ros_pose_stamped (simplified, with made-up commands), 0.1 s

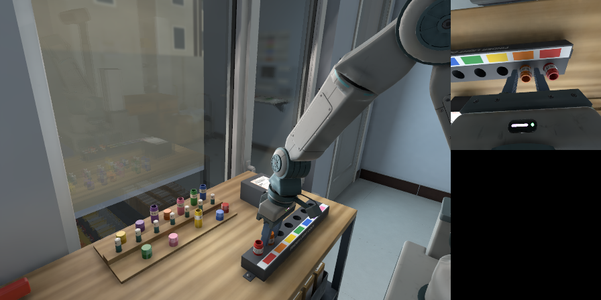R 114 -398 53, 0 -16 -99, 100 0 0, 34. Base. Camera 610 -119 485, -70 -63 -33, -67 74 2
pose: {position: {x: 0.1144, y: -0.3979, z: 0.0532}, orientation: {x: 0.704, y: 0.706, z: -0.057, w: 0.057}}
gripper: {position: 0.0337}
base: {forward: 0.0000, left: 0.0000, turn_left: 0.000}

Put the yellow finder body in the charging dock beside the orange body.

pose: {position: {x: 0.1144, y: -0.3979, z: 0.0576}, orientation: {x: 0.704, y: 0.706, z: -0.057, w: 0.057}}
